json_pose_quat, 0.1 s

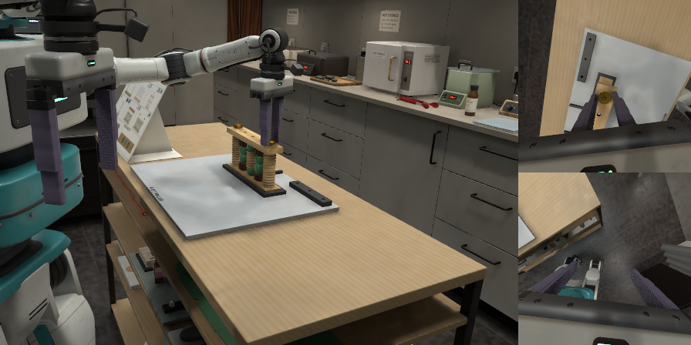R 318 -195 274, 0 0 -100, 0 -100 0, 128. L 469 476 165, 0 0 -100, -46 -89 0, 37. Base. Camera 655 -749 493, -16 93 -32, 98 18 3
{"right": {"position": [0.318, -0.195, 0.274], "rotation": [0.000, -1.000, 0.000, 0.000], "gripper": 0.128}, "left": {"position": [0.469, 0.476, 0.165], "rotation": [0.002, -0.971, 0.239, 0.000], "gripper": 0.037}, "base": [0.000, 0.000, 0.000]}

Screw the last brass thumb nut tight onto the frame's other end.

{"right": {"position": [0.317, -0.195, 0.274]}, "left": {"rotation": [0.002, -0.910, 0.415, 0.000], "gripper": 0.000}}
